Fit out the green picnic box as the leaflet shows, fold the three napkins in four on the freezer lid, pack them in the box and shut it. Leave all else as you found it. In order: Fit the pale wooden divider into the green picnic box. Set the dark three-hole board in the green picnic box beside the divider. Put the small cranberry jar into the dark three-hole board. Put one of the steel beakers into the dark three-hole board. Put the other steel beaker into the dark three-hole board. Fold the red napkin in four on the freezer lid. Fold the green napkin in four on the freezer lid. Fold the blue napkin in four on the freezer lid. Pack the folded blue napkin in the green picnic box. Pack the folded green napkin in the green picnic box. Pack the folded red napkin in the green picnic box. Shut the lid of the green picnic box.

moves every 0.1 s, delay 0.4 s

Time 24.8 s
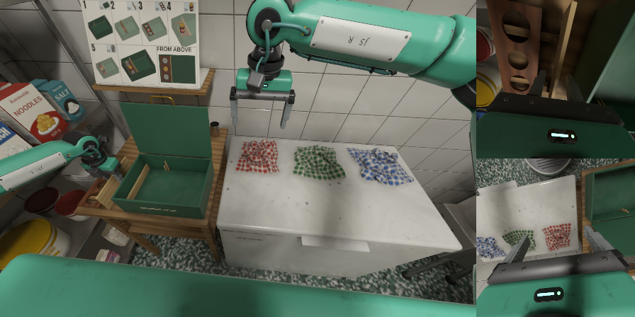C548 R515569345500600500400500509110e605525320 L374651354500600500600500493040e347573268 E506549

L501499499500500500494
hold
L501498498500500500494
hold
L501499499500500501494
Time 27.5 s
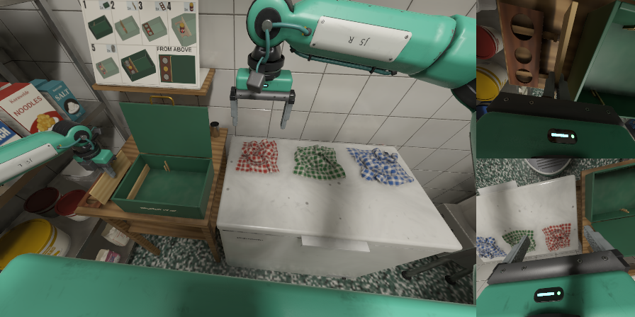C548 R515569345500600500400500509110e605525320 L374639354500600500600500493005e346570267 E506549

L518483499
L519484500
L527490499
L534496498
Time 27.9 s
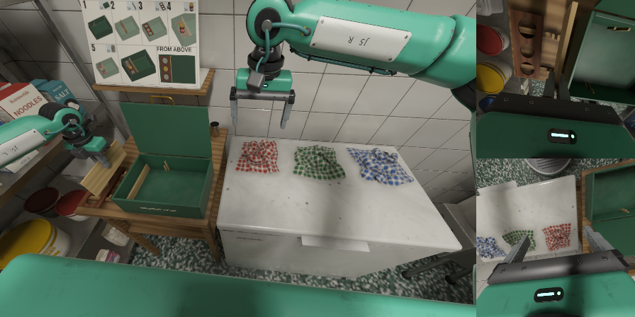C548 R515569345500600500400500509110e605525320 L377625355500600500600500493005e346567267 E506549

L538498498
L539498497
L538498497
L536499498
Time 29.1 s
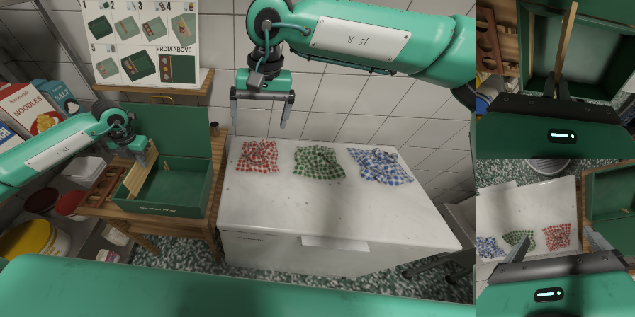C548 R515569345500600500400500509110e604525320 L412624354500600499600500493005e354581284 E506549

hold
L499500498
L498503497
L499507497
L501511498
L501513498
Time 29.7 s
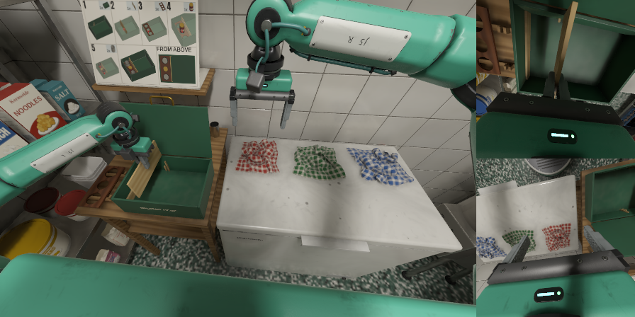C548 R515569345500600500400500509110e604525320 L415626354500600499600500493005e355582285 E506549

L501514499
L501513499
L501513498
L501513498501500500500
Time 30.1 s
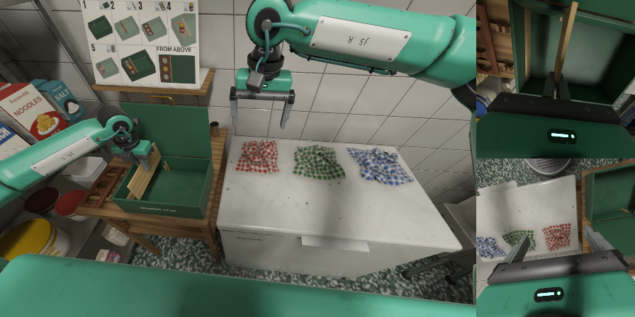C548 R515569345500600500400500509110e604525320 L414629354500600499600500493005e355583283 E506549

L501512499
L501507499
hold
hold
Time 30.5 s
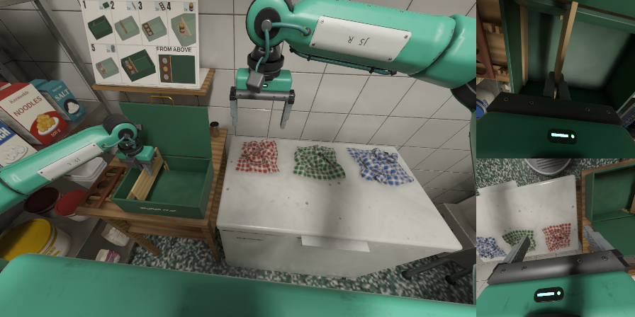C548 R515569345500600500400500509110e604525320 L414636354500600499600500493005e355584283 E506549

hold
L501501499
L502504499e501500502
L502508499
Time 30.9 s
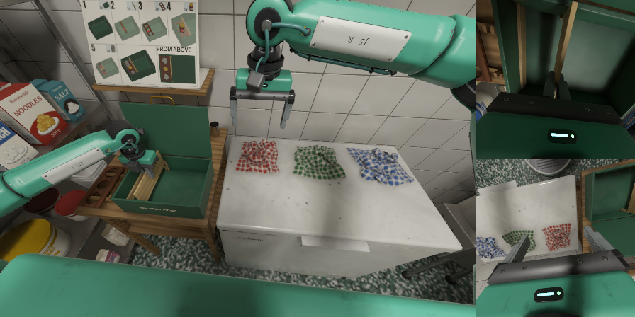C548 R515569345500600500400500509110e604525320 L414640354500600500600500493005e355586282 E506549

L501509499
L501510498
L501510499
L501511499
L501511499
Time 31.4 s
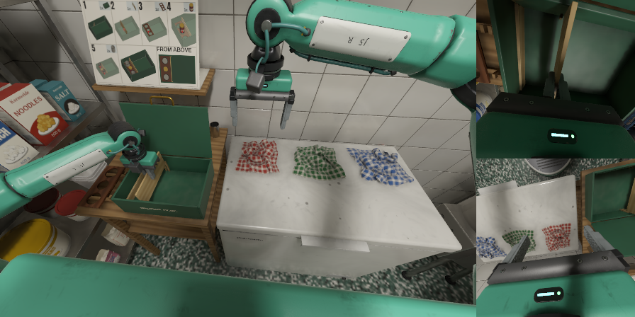C548 R515569345500600500400500509110e604525320 L414643354500600500600500493005e355586282 E506549

L501510499
L501509499
L501505498
hold
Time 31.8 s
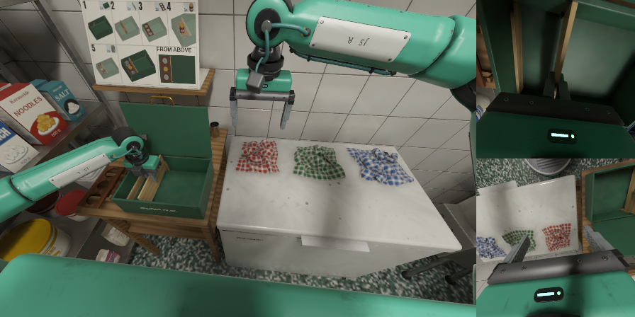C548 R515569345500600500400500509110e604525320 L414647354500600500600500493005e356587282 E506549

hold
L501500499500500500540
L501500499500500500540
L501498499500500500540
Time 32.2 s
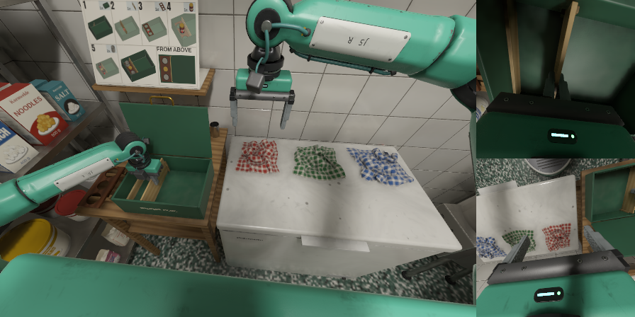C548 R515569345500600500400500509110e604525320 L414652354500600500600500493005e357589282 E506549

L500495499500500500540
L500483499500500500540
L500472499500500500520
L500467499
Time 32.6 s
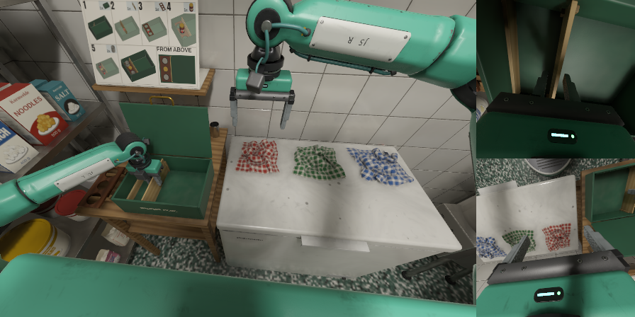C548 R515569345500600500400500509110e604525320 L414653354500600500600500493031e357589282 E506549

L500469499
L500480499
L500493499
hold
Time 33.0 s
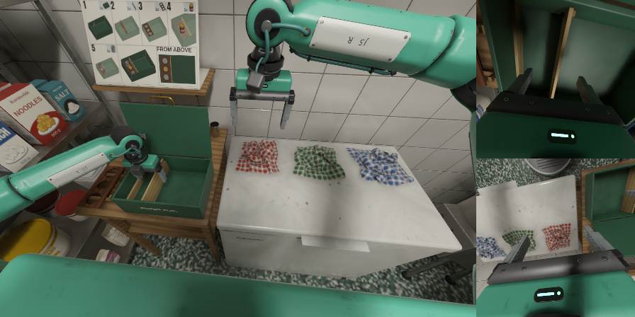C548 R515569345500600500400500509110e604525320 L414644354500600500600500493090e356587282 E506549

hold
hold
hold
L501499498
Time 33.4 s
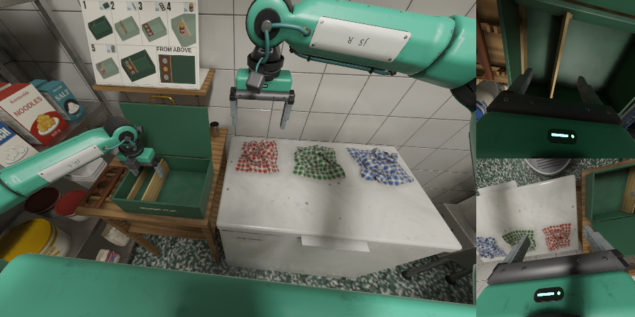C548 R515569345500600500400500509110e604525320 L414638354500600500600500493090e355584282 E506549

hold
hold
L501499499
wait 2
L495496499500505500500
L489492499500511500500
L487490499500513500500
L487490499500513500500
L487491499500512500500
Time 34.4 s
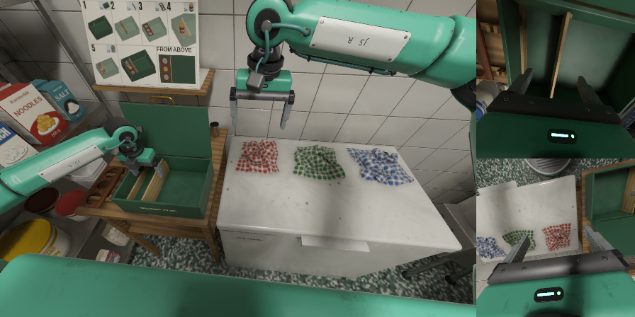C548 R515569345500600500400500509110e604525320 L414638354500600500600500493090e355584282 E506549

L486491499501512500500
L486490499501513500500
L487491499500513500500
L485494500500513501500
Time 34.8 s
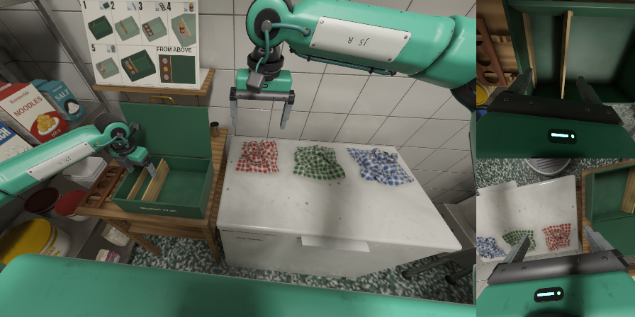C548 R515569345500600500400500509110e604525320 L409635354500600500597500478090e353580280 E506549

L483498500500514500500
L482499500500514500500
L482499500500514500500
L482499500500514500500
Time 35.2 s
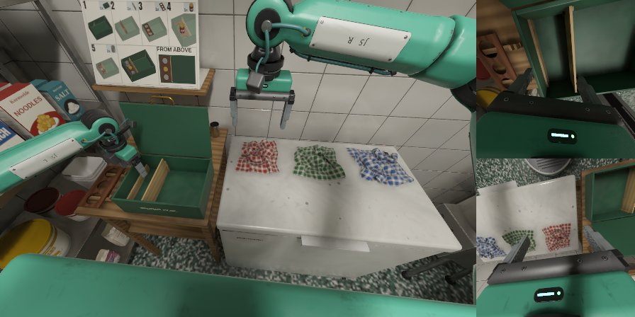C548 R515569345500600500400500509110e604525320 L402631354500600500590500457090e350576276 E506549

L482499500500514500500
L482499500500515500500
L482499500500515500500
L482499500501514500500
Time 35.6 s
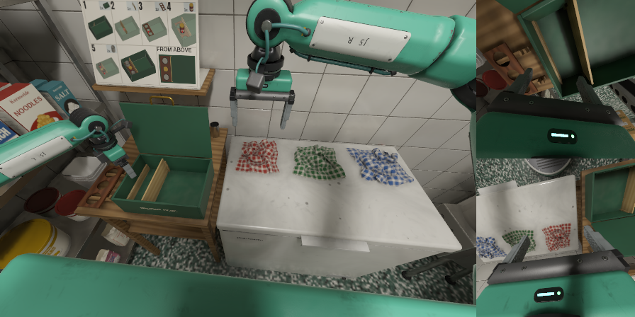C548 R515569345500600500400500509110e604525320 L395630354500600500580500440090e348573273 E506549

L482499500501514500500
L481499500500514500500
L482499500500514500500
L482499500500514501500
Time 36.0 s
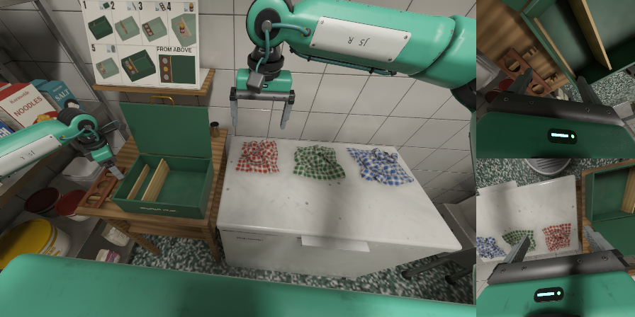C548 R515569345500600500400500509110e604525320 L385630354500600499562499422090e347570270 E506549

L482500500500515501500
L480505500500514500500
L478511500500513500500
L477514500500513500500
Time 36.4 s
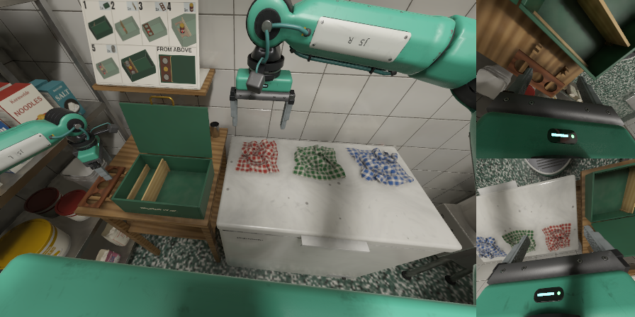C548 R515569345500600500400500509110e605525320 L377631355501600500546500411090e346567268 E506549

L477514501501513500500
L477513501501512500500
L478514500500512500500
L485520500500509500500
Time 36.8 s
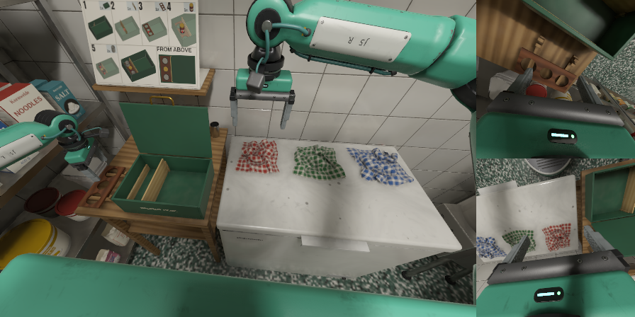C548 R515569345500600500400500509110e605525320 L367633355500600499523499403090e345566266 E506549

L491527499500507500500
L494530499500506500500
L495527500501505500500
L497515499
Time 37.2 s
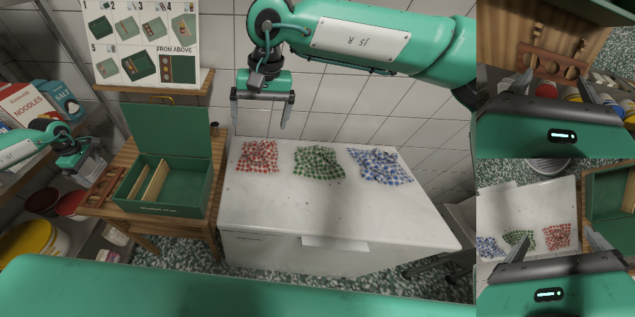C548 R515569345500600500400500509110e605525320 L356640356500600500504500400090e345567265 E506549

L500503499
L501498499500500501500
hold
hold
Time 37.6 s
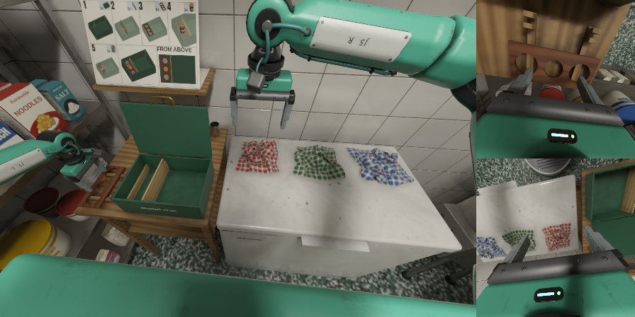C548 R515569345500600500400500509110e605525320 L352653356501600500494500400090e347571267 E506549

L498510500
L497520502
L499519501
L500513499
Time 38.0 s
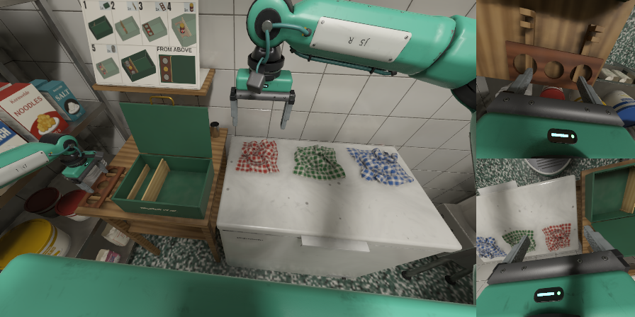C548 R515569345500600500400500509110e605525320 L352654356500600500493500400090e347572267 E506549

L501509499
L501508499
L501505499
hold
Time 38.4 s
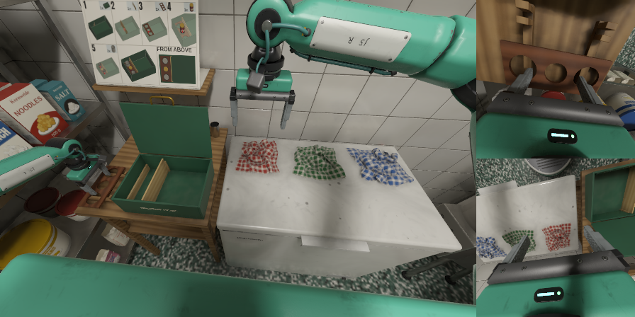C548 R515569345500600500400500509110e605525320 L351660357500600500494500400090e348575269 E506549

hold
hold
L502502499
L502500499
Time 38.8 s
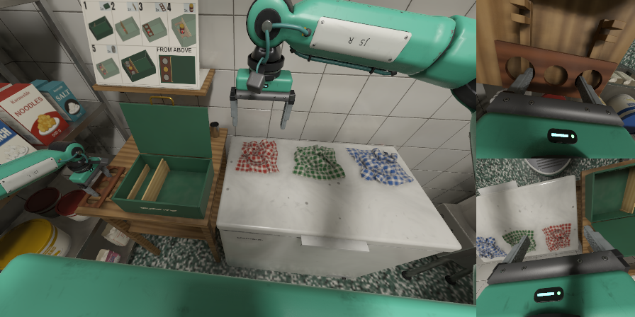C548 R515569345500600500400500509110e604525321 L350664357500600501494501400090e348577270 E506549

L503499499
L503498498
hold
hold
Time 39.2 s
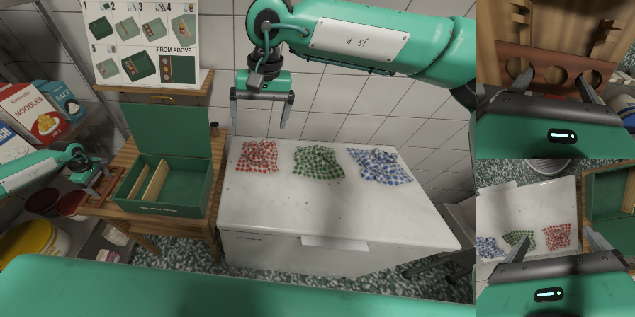C548 R515569345500600500400500509110e604525321 L350663357499600501494501400090e348577270 E506549

hold
hold
L501498499500500500495
hold
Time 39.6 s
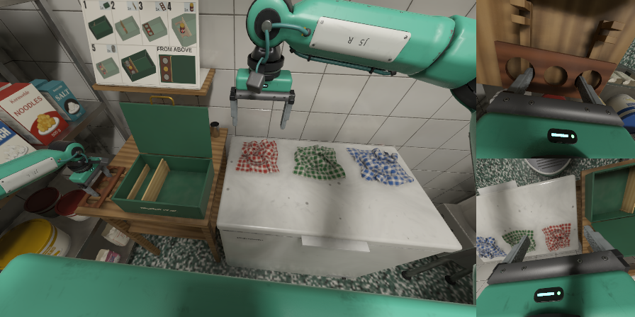C548 R515569345500600500400500509110e605525320 L351663357500600500494500400090e348576269 E506549

hold
L501499499500500500495
hold
L501499499500500500495
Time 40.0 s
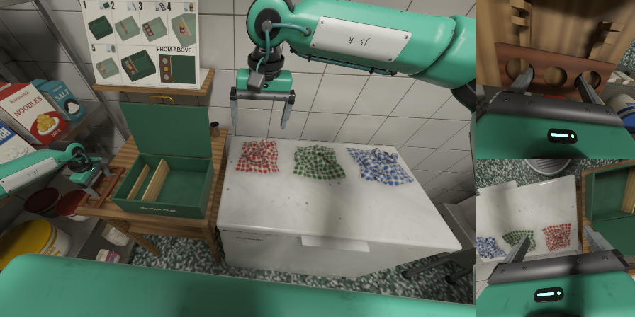C548 R515569345500600500400500509110e605525320 L352663356500600500494500400088e348576269 E506549

hold
L500498499500500500495
hold
hold
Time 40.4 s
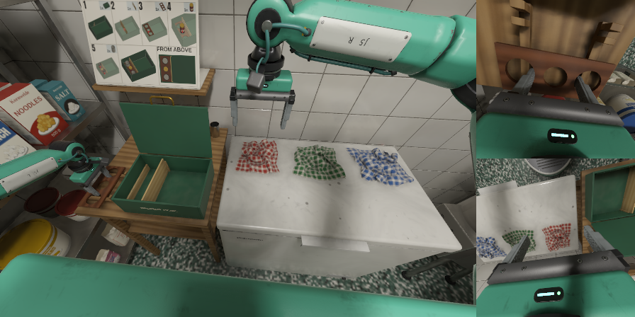C548 R515569345500600500400500509110e605525320 L352663356500600500494500400080e348577269 E506549

hold
hold
L501488499
L502476499
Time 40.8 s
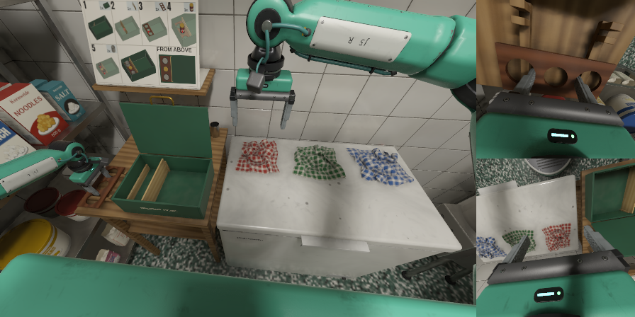C548 R515569345500600500400500509110e605525320 L351663356500600499494499400077e348577269 E506549

L504466499
L507460498
L509456498
L511458499
L519469498500500500500
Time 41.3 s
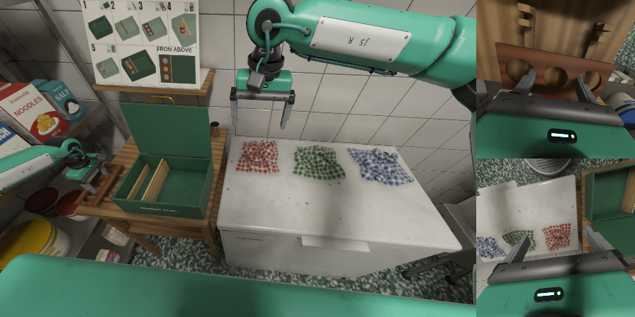C548 R515569345500600500400500509110e605525320 L352657356500600500493500400077e348574268 E506549

L527480498
L531484498
L532485497
L534491497
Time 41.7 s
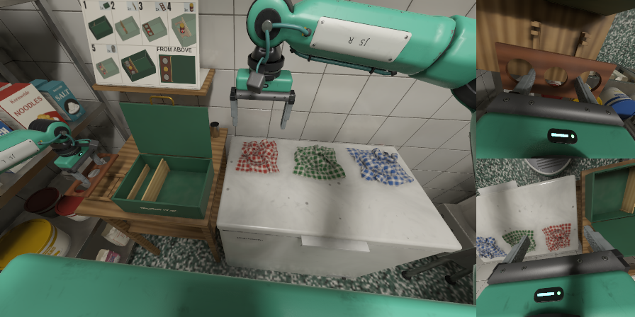C548 R515569345500600500400500509110e605525320 L356639357500600500494500400077e346568266 E506549

L537496497
L538498497
L538498497e506510514
L538498497e506509514
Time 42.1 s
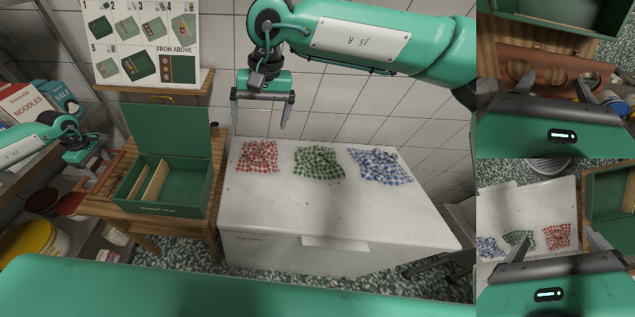C548 R515569345500600500400500509110e605525320 L370633356500600500494500400077e346567267 E506549

L537499497
L530504497
L521509497
L518511497
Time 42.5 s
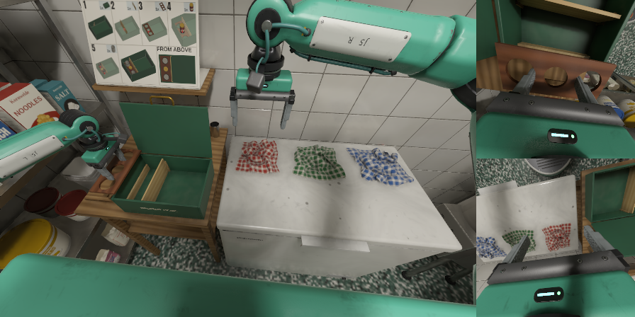C548 R515569345500600500400500509110e605525320 L387633356500600500494500400077e348571271 E506549

L516510497
L511505497
L505501498
hold
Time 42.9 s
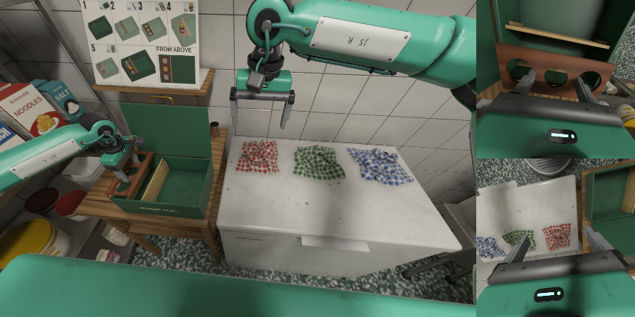C548 R515569345500600500400500509110e604525320 L397635355500600499494500400077e350576276 E506549

hold
L500501500
L499504501
L500506500
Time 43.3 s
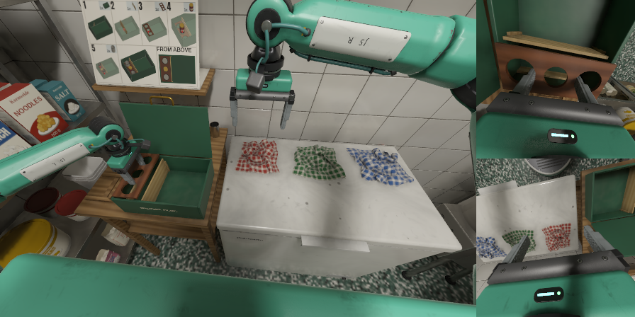C548 R515569345500600500400500509110e604525320 L402638355500600500494500400077e351578278 E506549

L501507499
L501507499
L501507499
L501508499
L501507499
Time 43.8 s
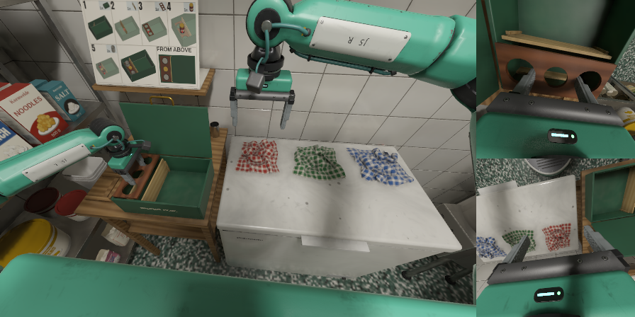C548 R515569345500600500400500509110e604525320 L402640355500600499494499400077e351579278 E506549

L501504499
hold
hold
L501498499
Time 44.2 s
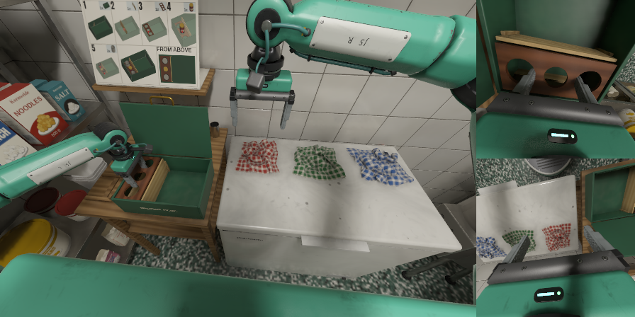C548 R515569345500600500400500509110e604525320 L401645355500600499494499400077e352580278 E506549

L501499499
L501506499
L501514499
L501517499
L501516499
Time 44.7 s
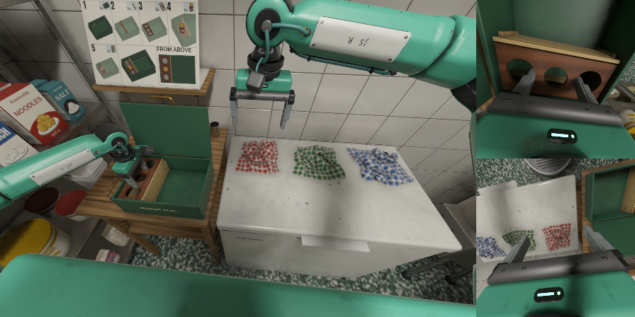C548 R515569345500600500400500509110e604525320 L402646355500600500494500400077e352581278 E506549

L501512498
L501508499
L501505499501500500500
L501504499
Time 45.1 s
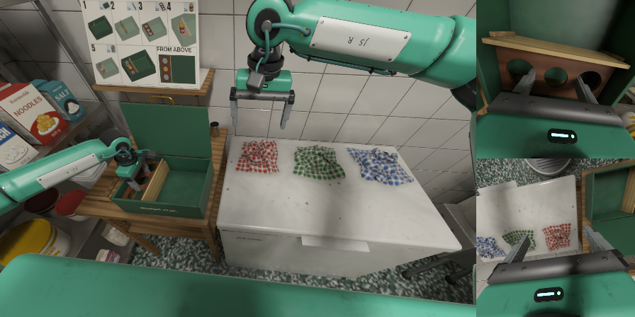C548 R515569345500600500400500509110e604525320 L402652355500600499494499400077e353583278 E506549

L501502499
hold
hold
L501501499500500500515
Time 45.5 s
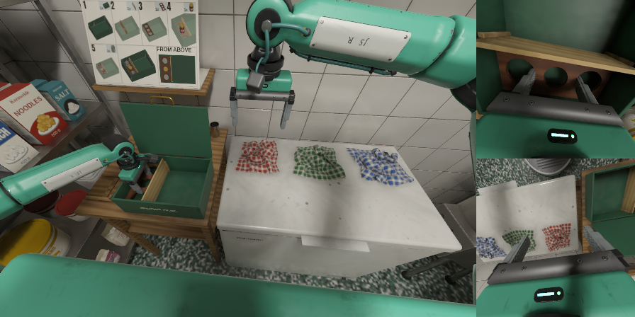C548 R515569345500600500400500509110e604525320 L402656355500600500494500400077e353584278 E506549

L501500499
L501497499
L501492499
L500480498
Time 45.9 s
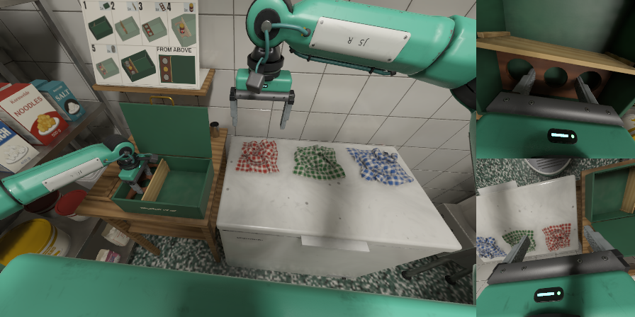C548 R515569345500600500400500509110e604525320 L401657356500600500494500400079e353585279 E506549

L500467499
L501461499
L501460499
L500460499
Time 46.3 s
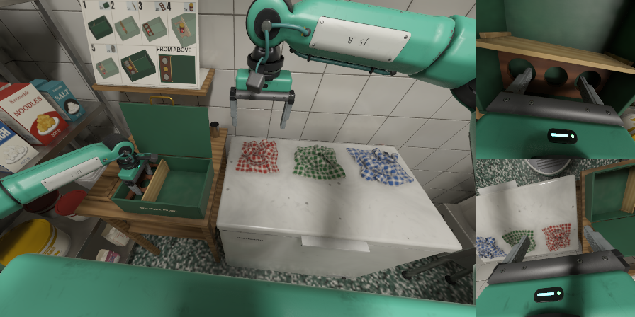C548 R515569345500600500400500509110e604525320 L402656355500600499494499400092e353584278 E506549

L500464499
L500478499
L501492499500500501500
hold
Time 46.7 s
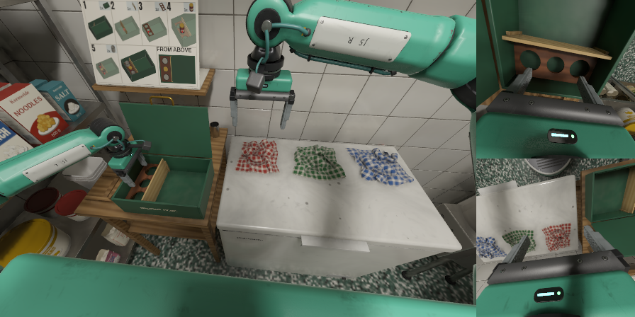C548 R515569345500600500400500509110e604525320 L402640355500600500494500400092e351579278 E506549

hold
R499505507498506504500
R497511514497513507500
R497514517496515508500
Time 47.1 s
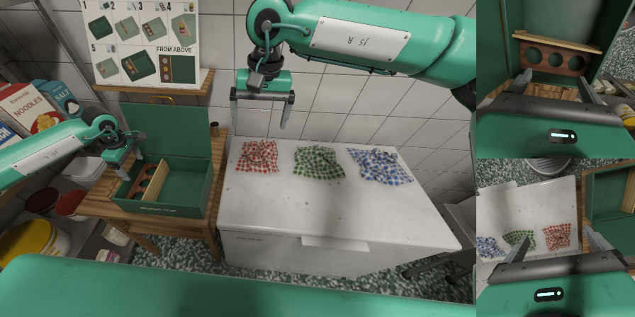C548 R515569345500600500400500509110e604525320 L402630355500600500494500400092e351576278 E506549

R496513518496515508500
R495512517496515508500
R495512517496514508500
R496513517497514508500
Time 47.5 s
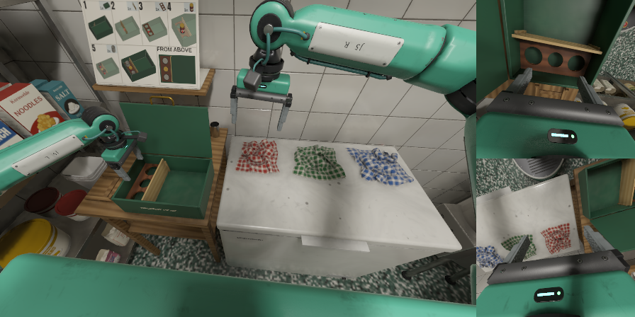C548 R514572348495600498402495518110e605528321 L402630355500600500494500400092e351576278 E506549

R496512518497515508500
R496512518496515509500
R496512518496515509500
R496512518497514508500
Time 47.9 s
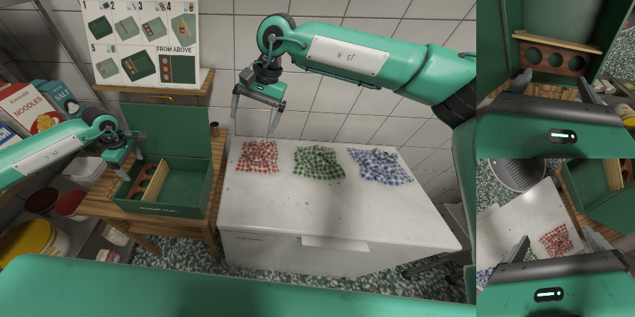C548 R511578358480598493411485543110e606535322 L402630355500600500494500400092e351576278 E506549

R496512518497514508500
R496511518496515508500
R496511518496515508500
R496512519496515509500
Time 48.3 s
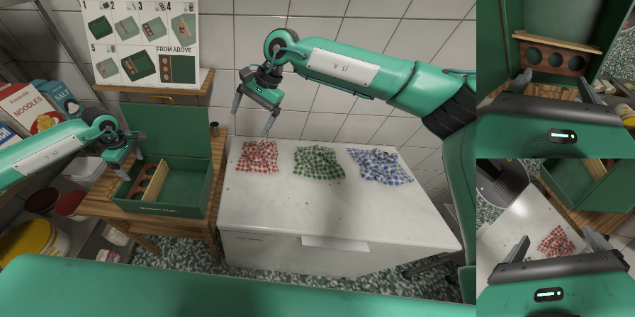C548 R509584366466594493426478563110e607543323 L402630355500600500494500400092e351576278 E506549

R496512519497515509500e498513502
R496512519497514508500
R496511519496514508500
R496512518496515508500
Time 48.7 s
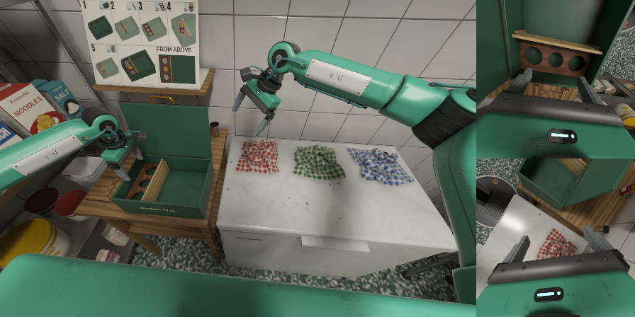C548 R507590375454589496445475580110e608549323 L402630355500600500494500400092e351576278 E506549

R497511519497515508500
R497512519497515508500
R497511519496515508500
R497511519496514508500
